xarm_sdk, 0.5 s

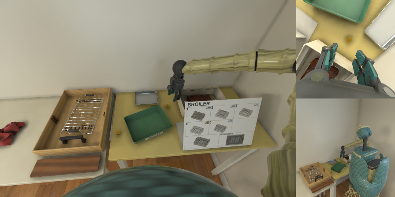R 741 -227 125, 4 0 -100, 92 39 4, 55. Base. Head -4 47. Camera 130 -6 764, 68 -5 -73, -7 -100 0
arm.set_servo_cartesian([740.8, -227.2, 124.8, 178.0, 0.9, 112.6])
arm.set_gripper_position(416)
base.move(0.0, 0.0, 0.0)
head.move(-3.9, 47.0)

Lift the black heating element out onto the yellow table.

arm.set_servo_cartesian([742.8, -330.9, 142.6, 172.0, -5.0, 59.9])
arm.set_gripper_position(550)
head.move(-3.9, 47.1)
